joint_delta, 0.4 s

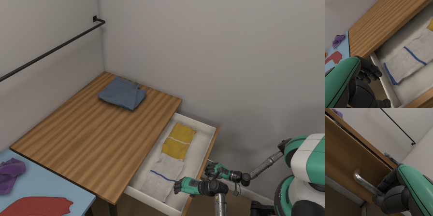R joints 4 50 -51 121 -58 -57 94, 439 -160 748, 64 -3 -76, 76 2 64, 0, tips 15 41 123, 17 50 123, 5 50 122, -12 55 120, -28 53 109. L joints 73 49 -66 124 40 -82 62, 507 105 930, 9 -1 -100, -99 10 -9, 50, tips 15 -14 125, 21 -79 125, 4 -79 126, -13 -79 122, -27 -82 109. Torso joints 219. Base. Camera 466 683 1952, 25 -69 -67, -91 -41 9

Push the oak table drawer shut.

R558466522450554541468500t505531484i502487494m500498499r500499499l500499500 L499500499498500502499501t500500500i500500500m500500500r500500500l500500500 B500500500
